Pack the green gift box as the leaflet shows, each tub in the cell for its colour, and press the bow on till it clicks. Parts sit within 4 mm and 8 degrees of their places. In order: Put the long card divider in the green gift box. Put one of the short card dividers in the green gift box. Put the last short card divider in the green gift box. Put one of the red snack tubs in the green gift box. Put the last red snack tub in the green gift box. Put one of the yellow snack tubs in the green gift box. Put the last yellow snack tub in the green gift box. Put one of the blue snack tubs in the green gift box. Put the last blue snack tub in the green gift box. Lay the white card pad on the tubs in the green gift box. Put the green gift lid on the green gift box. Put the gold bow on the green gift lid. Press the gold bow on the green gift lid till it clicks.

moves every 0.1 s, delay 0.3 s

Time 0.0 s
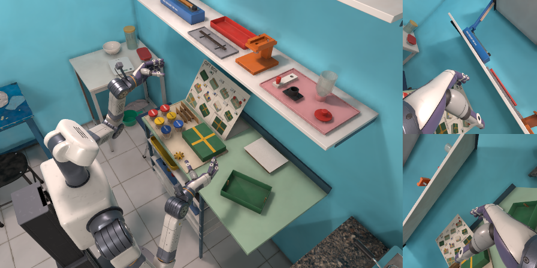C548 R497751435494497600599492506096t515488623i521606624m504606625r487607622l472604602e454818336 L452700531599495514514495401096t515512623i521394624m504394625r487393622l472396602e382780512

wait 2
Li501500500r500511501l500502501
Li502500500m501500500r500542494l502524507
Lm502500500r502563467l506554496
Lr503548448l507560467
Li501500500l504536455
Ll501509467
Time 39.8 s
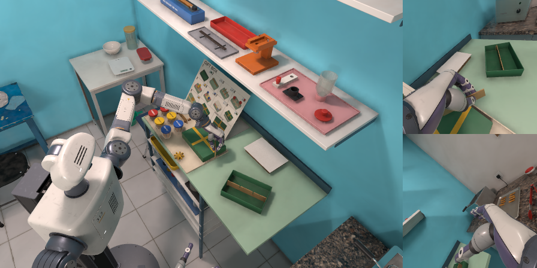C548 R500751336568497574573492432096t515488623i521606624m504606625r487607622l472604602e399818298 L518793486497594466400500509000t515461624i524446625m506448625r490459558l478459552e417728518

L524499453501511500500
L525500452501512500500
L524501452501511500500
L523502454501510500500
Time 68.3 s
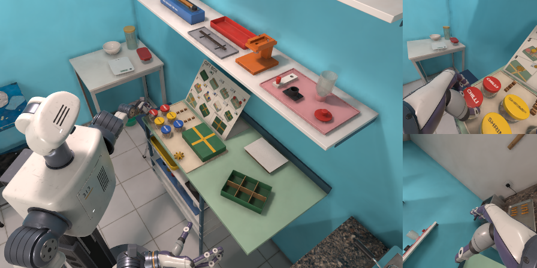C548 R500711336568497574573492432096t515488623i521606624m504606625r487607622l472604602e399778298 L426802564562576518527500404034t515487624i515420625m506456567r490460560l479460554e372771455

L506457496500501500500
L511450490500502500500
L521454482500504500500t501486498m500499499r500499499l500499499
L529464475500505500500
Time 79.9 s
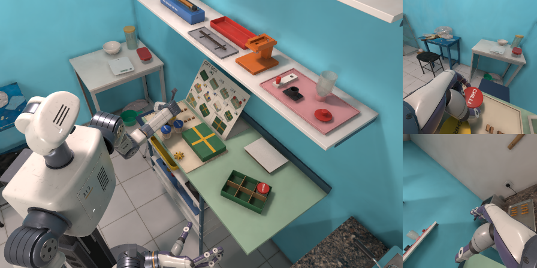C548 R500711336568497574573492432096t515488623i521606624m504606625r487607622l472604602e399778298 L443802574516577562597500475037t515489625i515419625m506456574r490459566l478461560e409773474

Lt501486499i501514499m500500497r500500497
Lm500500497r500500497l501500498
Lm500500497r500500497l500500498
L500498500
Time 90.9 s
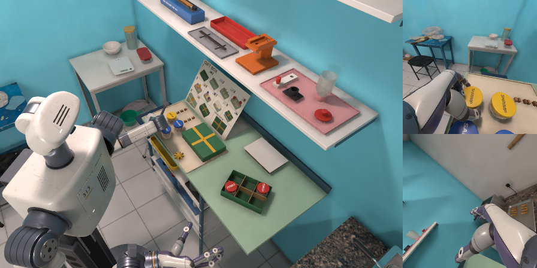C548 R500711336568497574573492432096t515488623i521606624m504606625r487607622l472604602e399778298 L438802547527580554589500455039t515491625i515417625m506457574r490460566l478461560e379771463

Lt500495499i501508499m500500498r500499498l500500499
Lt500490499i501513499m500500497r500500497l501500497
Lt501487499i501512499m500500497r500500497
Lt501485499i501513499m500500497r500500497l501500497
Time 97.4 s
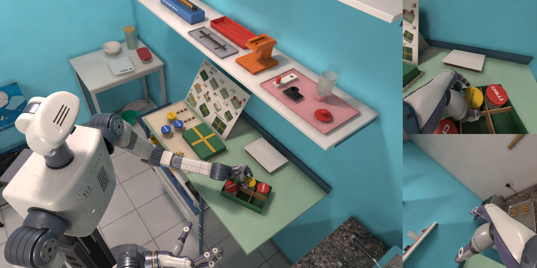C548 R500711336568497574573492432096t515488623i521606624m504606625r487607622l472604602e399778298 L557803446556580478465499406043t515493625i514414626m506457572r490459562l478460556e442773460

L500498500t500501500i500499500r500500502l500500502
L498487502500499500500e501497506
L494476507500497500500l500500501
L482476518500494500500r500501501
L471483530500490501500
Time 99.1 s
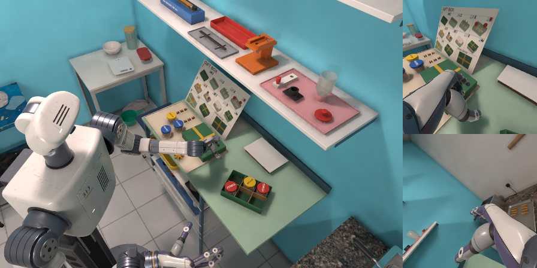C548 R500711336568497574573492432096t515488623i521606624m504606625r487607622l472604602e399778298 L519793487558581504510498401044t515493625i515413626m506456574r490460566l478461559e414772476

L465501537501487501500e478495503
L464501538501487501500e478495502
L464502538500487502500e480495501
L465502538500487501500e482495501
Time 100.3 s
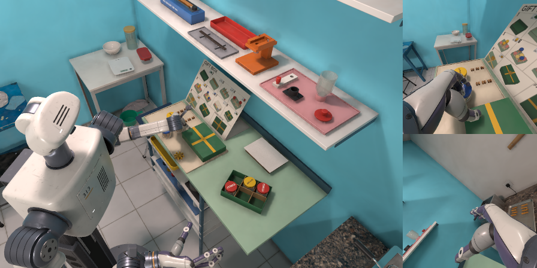C548 R500711336568497574573492432096t515488623i521606624m504606625r487607622l472604602e399778298 L473795538544583534562499421044t515493625i515413626m506456574r490460566l478461559e387766480

L477501526500491501500
L484500518501494501500
L492500509
L497500503500499500500
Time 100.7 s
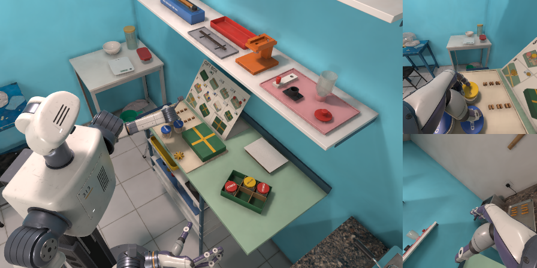C548 R500711336568497574573492432096t515488623i521606624m504606625r487607622l472604602e399778298 L458796553537584541575500434044t515493625i515413626m506456574r490460566l478461559e385764482

hold
hold
hold
hold
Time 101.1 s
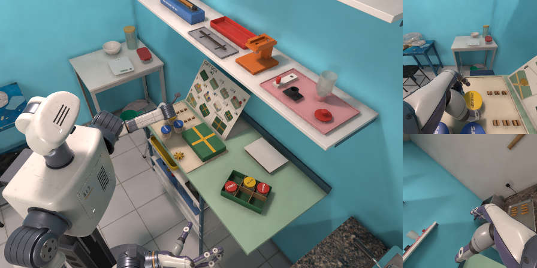C548 R500711336568497574573492432096t515488623i521606624m504606625r487607622l472604602e399778298 L454796558534584543578500438044t515493625i515413626m506456574r490460566l478461559e385763482

L501507500
L501514500
L501516500
L501513500
L500508500
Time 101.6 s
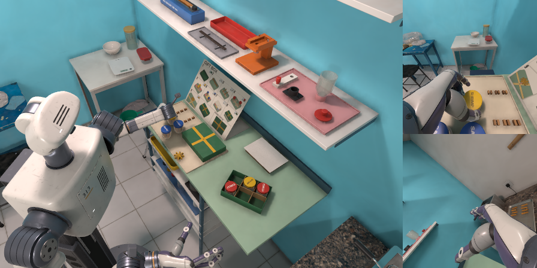C548 R500711336568497574573492432096t515488623i521606624m504606625r487607622l472604602e399778298 L454798558534584543578500438044t515493625i515413626m506456574r490460566l478461559e385763482

hold
hold
Lt500497500i500504500
hold
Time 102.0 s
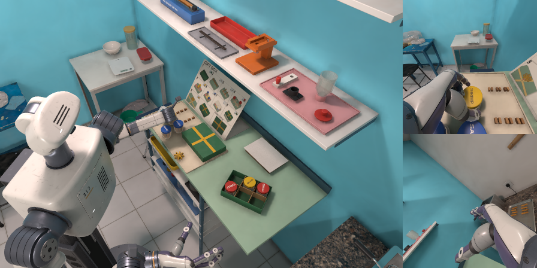C548 R500711336568497574573492432096t515488623i521606624m504606625r487607622l472604602e399778298 L454802558534584543578500438044t515493625i515413626m506456574r490460566l478461559e386765480

Lt500497500i500504500
Lt500497500i500504500
Lt500497500i500505500
Lt500497500i499500500
Lt501501500i500501500
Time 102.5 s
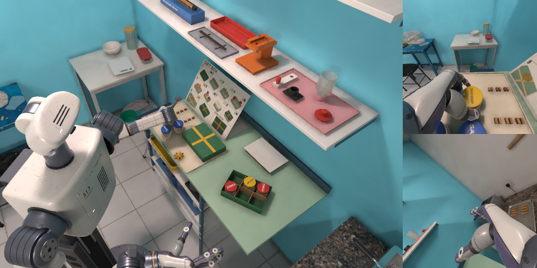C548 R500711336568497574573492432096t515488623i521606624m504606625r487607622l472604602e399778298 L454802558534584543578500438039t515490625i515417626m506456574r490460566l478461559e386765480

Lt501496500i501506500m500500499r500500499
Lt501491499i501511499m500500497r500500497l501500498
Lt500487499i501513499
Lm500500497r500500497l501500497
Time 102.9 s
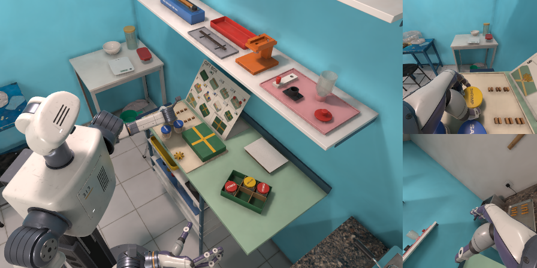C548 R500711336568497574573492432096t515488623i521606624m504606625r487607622l472604602e399778298 L454802558534584543578500438037t515489625i515418626m506456574r490460566l478461559e386765480

Lt500486498i501514498m500500497r500500497
Lm500500497r500500497l501500498
Lm500500497r500500497l500500498
Lt501486499m500500497l500500498
L500498500m500500497r500499497l500500498e498497503
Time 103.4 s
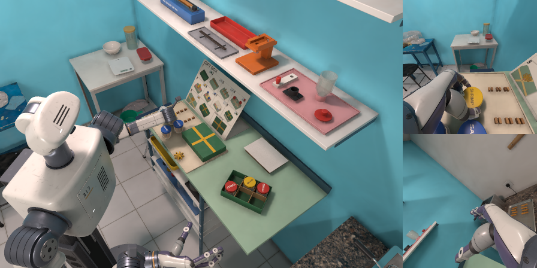C548 R500711336568497574573492432096t515488623i521606624m504606625r487607622l472604602e399778298 L454802558534584543578500438035t515488624i515421626m506456570r490460562l479460556e386765480

L500486500e497495505
L501471498m500499497l500499498e497494507
L505458493500503500500e496492509
L511454485500507500500r500499499e495491509
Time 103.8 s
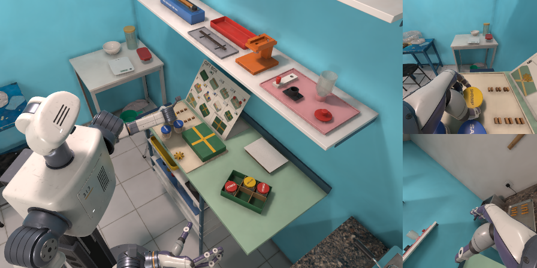C548 R500711336568497574573492432096t515488623i521606624m504606625r487607622l472604602e399778298 L454802558534584543578500438035t515488624i515421626m506456565r490460558l479460553e386764481

L518461475500513500500e495492506
L525473467500517500500r499499499l500499499e495495503
L528486462500518501500e496497501
L530494461500519500500e497498501
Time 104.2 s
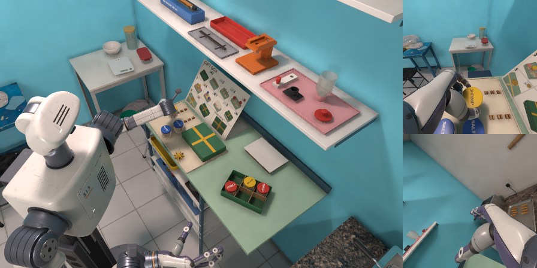C548 R500711336568497574573492432096t515488623i521606624m504606625r487607622l472604602e399778298 L458784554537584540574500432035t515488624i515421626m506455563r490459557l478459552e384761484

L531499460500520500500r500498499e497499501
L530500460500520500500e499499501
L530500460500520500500e501498503
L530500461499520500500e504498504
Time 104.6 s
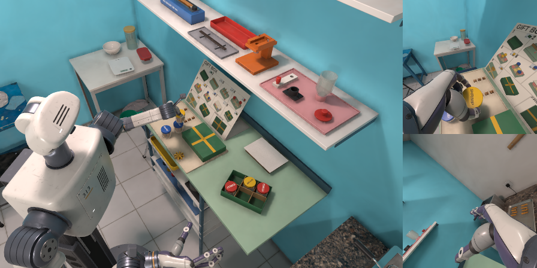C548 R500711336568497574573492432096t515488623i521606624m504606625r487607622l472604602e399778298 L470779537546584529553500415035t515488624i515421626m506455563r490458556l478458551e382760485

L530500461499520499500e506497506
L531500461500519499500e509497507
L530500461500519500500e512498508
L531500461499520500500e514498509
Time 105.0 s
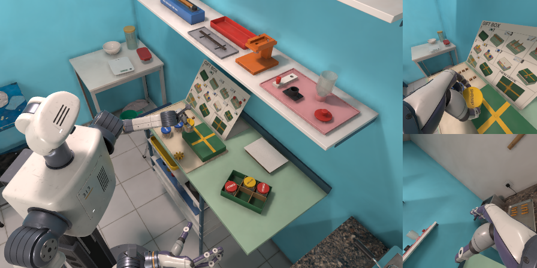C548 R500711336568497574573492432096t515488623i521606624m504606625r487607622l472604602e399778298 L483779519552584514526501403035t515488624i515421626m506455563r490457556l478458551e383759486

L531500460499520500500e516498510
L531500460500520500500e519497510
L531499461500520499500e521497510
L531500461499520500500e524497510
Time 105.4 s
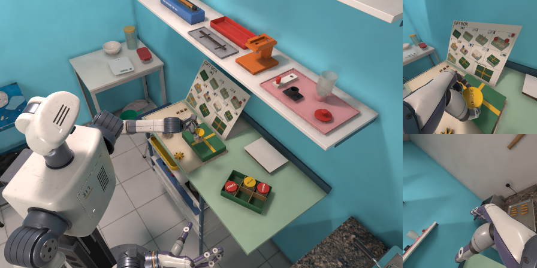C548 R500711336568497574573492432096t515488623i521606624m504606625r487607622l472604602e399778298 L496779502554584499497500400035t515488624i515421626m506455563r490457556l478458551e388758490

L531500461499519500500e527497509
L531499461500519500500e529497508
L531500460500520500500e530496507
L532500460500520500500e532496506
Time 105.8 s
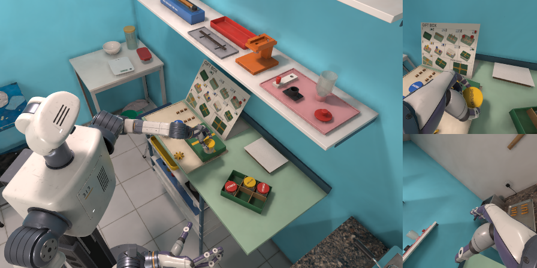C548 R500711336568497574573492432096t515488623i521606624m504606625r487607622l472604602e399778298 L509779484552584483469500405035t515488624i515421626m506455563r490457556l478458551e398757494

L532500460499520500500e534496504
L531499461499519500500e534497501
L532499461499519499500e535498498
L532500460500519499500
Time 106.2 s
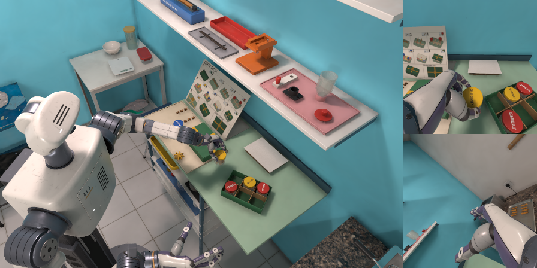C548 R500711336568497574573492432096t515488623i521606624m504606625r487607622l472604602e399778299 L522779466544584469443500418035t515488624i515421626m506455563r490457556l478458551e411755497

L532500460500520500500
L533501460499520500500
L531506463499518500500
L528511465500517499500
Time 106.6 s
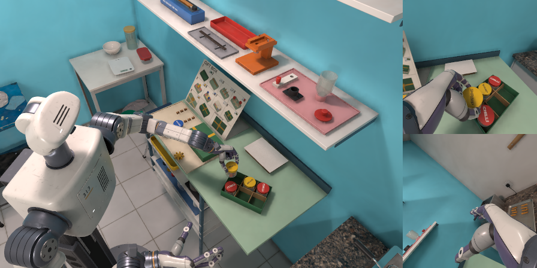C548 R500711336568497574573492432096t515488623i521606624m504606625r487607622l472604602e399778299 L535779448534584458422501438035t515488624i515421626m506455563r490457556l478458551e427755496

L519515475500512499500
L510517486499506500500
L504512495499502500500
hold
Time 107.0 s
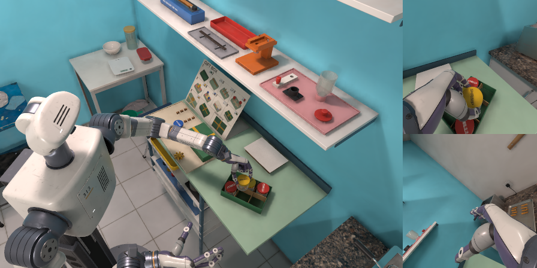C548 R500711336568497574573492432096t515488623i521606624m504606625r487607622l472604602e399778299 L547782433522584450408501460035t515488624i515421626m506455563r490457556l478458551e441755490

hold
hold
L501509501500500501500
L502519501
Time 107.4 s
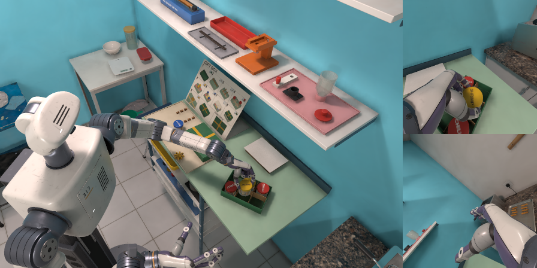C548 R500711336568497574573492432096t515488623i521606624m504606625r487607622l472604602e399778298 L549786430520584449407500463035t515488624i515421626m506455563r490457556l478458551e444757487

L501526500500500501500
L500527500
L500523500
L500518500
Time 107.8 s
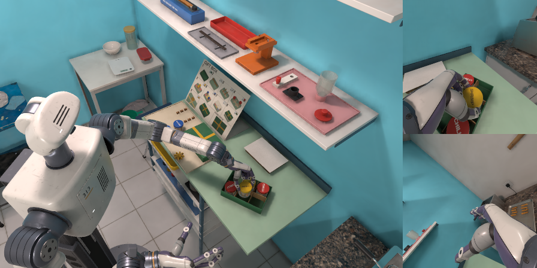C548 R500711336568497574573492432096t515488623i521606624m504606625r487607622l472604602e399778298 L549791431519584449407499463035t515488624i515421626m506455563r490457556l478458551e444758486

L500513500
L500511500t501489499i501510499
Lt500496500i500503500
L499502500t500501500i500499500
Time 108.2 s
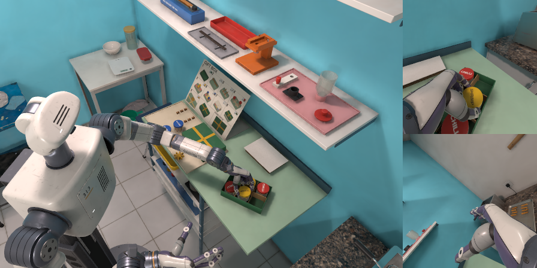C548 R500711336568497574573492432096t515488623i521606624m504606625r487607622l472604602e399778298 L549801431519584449407499463035t515488624i515421626m506455563r490457556l478458551e442760483

Lt500503500i500497500
L500500500t500505500i500495500
Lt500505500i500493500m500501505r500502504l500501504
Lt500502500i500496500m500502507l500501503
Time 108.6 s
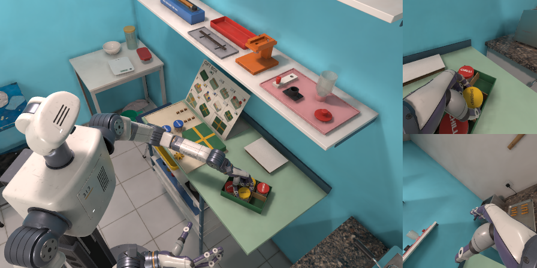C548 R500711336568497574573492432096t515488623i521606624m504606625r487607622l472604602e399778298 L549803431519584449407499463038t515490624i515420626m506455563r490457556l478458551e442761482

Lt500499500m500501507r500502506l501502506
Lm500500506l501501503
Lr500500504l500500503
Lr500500502l500500502
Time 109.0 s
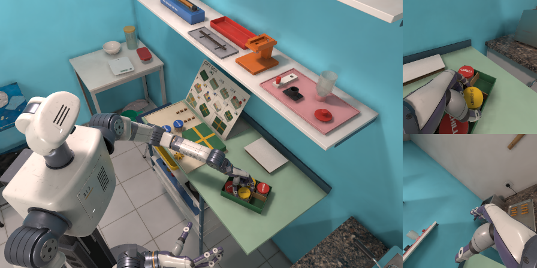C548 R500711336568497574573492432096t515488623i521606624m504606625r487607622l472604602e399778298 L549803431519584449407499463044t515494625i515413626m506457569r490459559l478459554e442761482

Lm500500501r500500502
Lr500500502
L500498501t500501500i500499500l501500501
L497487503500499500500r500501501e499494507
L493477507500497500500e495492512
L480477518500491500500e481495516
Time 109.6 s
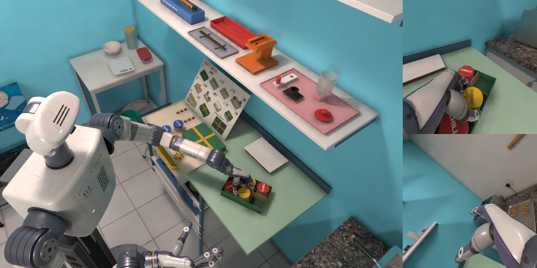C548 R500711336568497574573492432096t515488623i521606624m504606625r487607622l472604602e399778298 L549803431519584449407499463043t515493625i515414626m506457574r490459565l478461559e442761482

L468483529500486499500
L461491535500483499500
L460497536500482499500
L460500537500481499500
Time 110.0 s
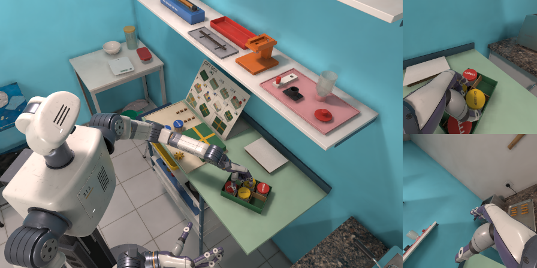C548 R500711336568497574573492432096t515488623i521606624m504606625r487607622l472604602e398778298 L546795434522584451410499457044t515493625i515413626m506457574r490460566l479461559e438759487

L461502537500481500500
L461503537500482500500e454500501
L460503537500482499500e453499499
L460502537500482499500e454500493
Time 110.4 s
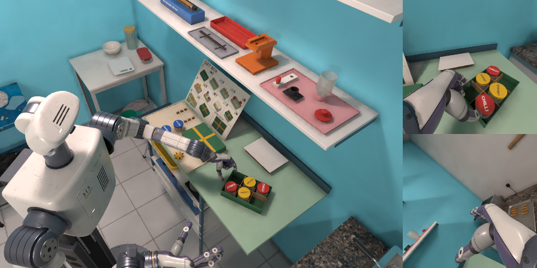C548 R500711336568497574573492432096t515488623i521606624m504606625r487607622l472604602e399778298 L529793450536583458424501435044t515493625i515413626m506457574r490460566l479461559e418760492

L460502537500481499500e455500489
L461502536500481499500
L461503536500481500500
L461503536500482500500e461497483
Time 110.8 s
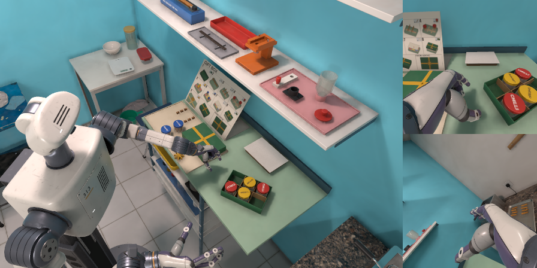C548 R500711336568497574573492432096t515488623i521606624m504606625r487607622l472604602e399778298 L513793466547583469443501418044t515493625i515413626m506457574r490460566l479461559e399760491

L461502536500482499500e464495483
L461502536500482499500e467496481
L461502536500481499500e470496480
L462502536500482499500
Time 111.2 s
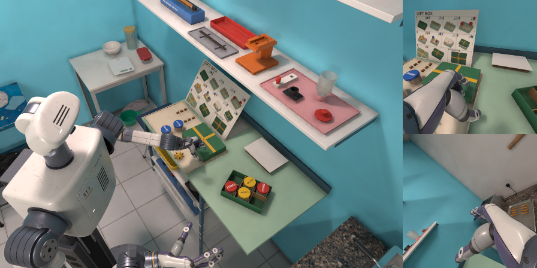C548 R500711336568497574573492432096t515488623i521606624m504606625r487607622l472604602e399778298 L497794482554582483468501405044t515493625i515413626m506457574r490460566l479461559e381759485

L462502536500482499500
L462502536500482500500e480497482
L462502536500481500500e484497485
L462502536500481499500e486497485
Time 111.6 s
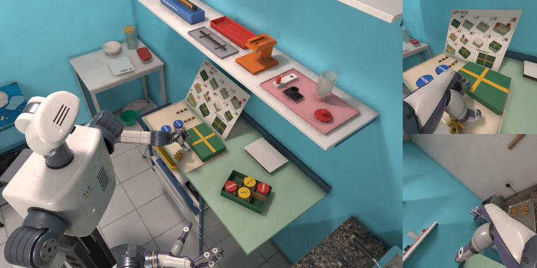C548 R500711336568497574573492432096t515488623i521606624m504606625r487607622l472604602e399778298 L480794499559581498494501400044t515493625i515413626m506457574r490460566l479461559e367757477

L463502535500482499500e489498486
L464502533500483500500e492499488
L468501531500484500500e495500491
L475501524501487499500e497501494
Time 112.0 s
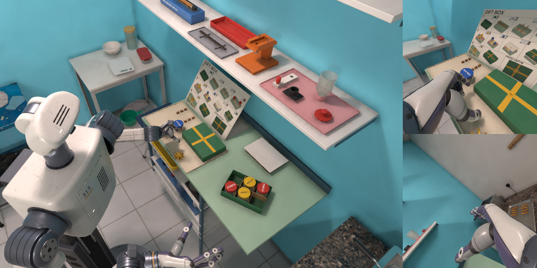C548 R500711336568497574573492432096t515488623i521606624m504606625r487607622l472604602e399778298 L464795515558580513521501402044t515493625i515413626m506457574r490460566l479461559e359755470

L483501517501491499500e498501496
L491501509500495500500e500501498
L497500503
hold
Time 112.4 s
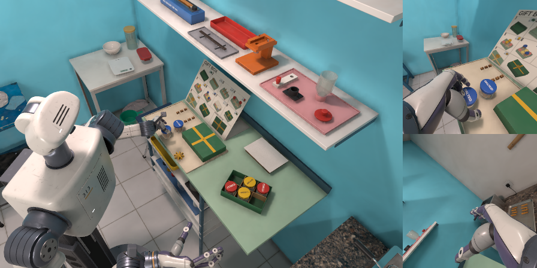C548 R500711336568497574573492432096t515488623i521606624m504606625r487607622l472604602e399778298 L450796528555580526543500410044t515493625i515413626m506457574r490460566l479461559e356755466

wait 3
L501500500
hold
L501500500
hold
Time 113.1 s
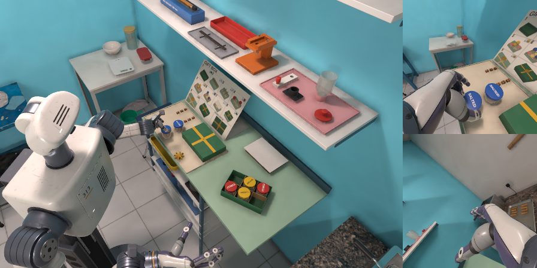C548 R500711336568497574573492432096t515488623i521606624m504606625r487607622l472604602e399778298 L448796531553580528547500412044t515493625i515413626m506457574r490460566l479461559e356755465

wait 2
L500507500
L500514500
L500516500
L499513500
L499508499
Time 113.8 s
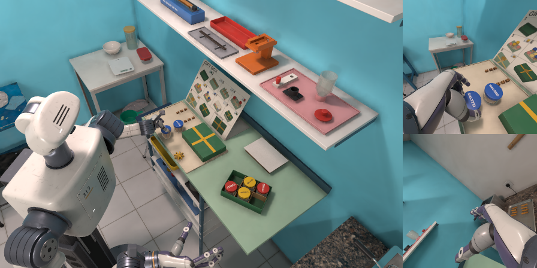C548 R500711336568497574573492432096t515488623i521606624m504606625r487607622l472604602e399778298 L448797531553580528546500411044t515493625i515413626m506457574r490460566l479461559e357755465

L500503499
hold
Lt500496500i500504500
hold
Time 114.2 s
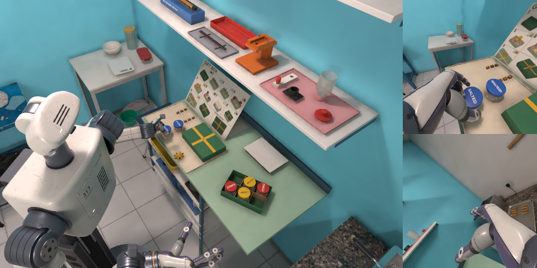C548 R500711336568497574573492432096t515488623i521606624m504606625r487607622l472604602e399778298 L448802531553580528547500411044t515493625i515413626m506457574r490460566l479461559e357757463

Lt500496500i500504500
Lt500496500i500504500
Li500504500
Lt500497500i500500499
